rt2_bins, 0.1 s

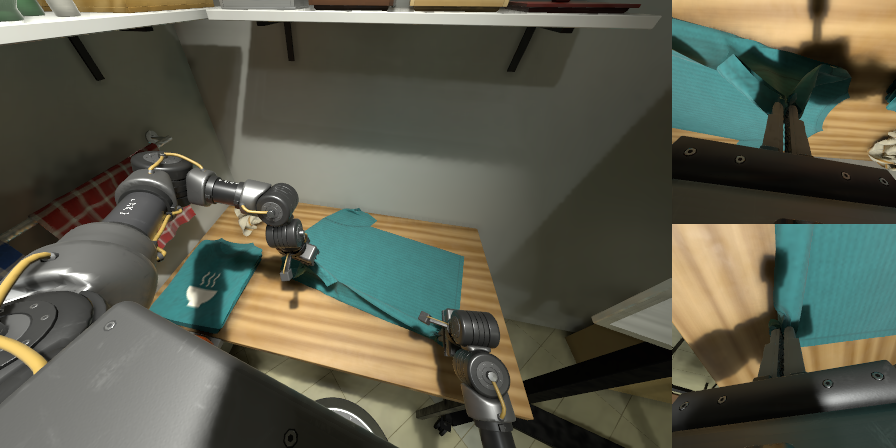R 451 -172 73, 25 0 -97, 95 21 24, 3. L 472 284 173, 30 -1 -95, 1 100 0, 4. Base. Head 23 46. Camera 124 32 776, 64 27 -72, 39 -92 0

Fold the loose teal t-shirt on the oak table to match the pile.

0 129 128 128 131 128 115 255 129 128 128 128 128 128 241 128 128 128 128 128
